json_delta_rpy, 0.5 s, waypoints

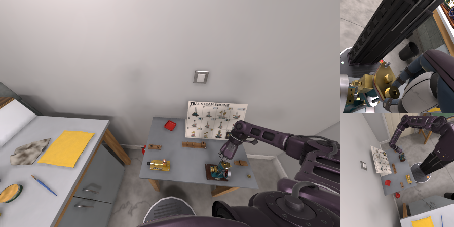R 305 -355 195, 1 0 -100, -67 74 0, 8, tips 13 25 105, 13 54 105, 5 37 62, -8 34 56, -18 33 50. Base. Camera 128 -17 829, 65 -11 -75, -17 -99 0

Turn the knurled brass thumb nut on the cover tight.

{"arm": {"position": {"x": 0.2, "y": 1.0, "z": -0.3}, "rotation": {"roll": 0.0, "pitch": 0.2, "yaw": -37.9}, "grip": 0.00, "thumb": {"thumb_x": 0.1, "thumb_y": 13.5, "thumb_z": -4.4}, "index": {"index_x": 2.6, "index_y": -15.6, "index_z": -5.6}, "middle": {"middle_x": 0.1, "middle_y": 0.0, "middle_z": -4.0}, "ring": {"ring_x": -0.1, "ring_y": 0.0, "ring_z": -3.9}, "little": {"little_x": 1.1, "little_y": 1.0, "little_z": -3.6}}, "base": {"forward": -0.1, "left": 0.0, "turn_left": 0.0}}
